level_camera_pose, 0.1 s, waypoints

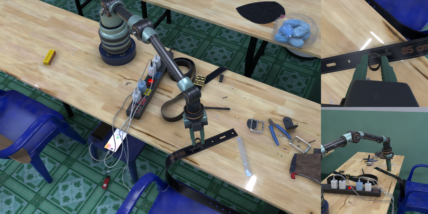R 89 1069 637, 12 98 -18, -99 10 -10, 21. Camera 1596, -4 80 60, 100 5 0
R522767409512598482401510490021

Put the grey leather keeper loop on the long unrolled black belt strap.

R523774409512598482401510490000
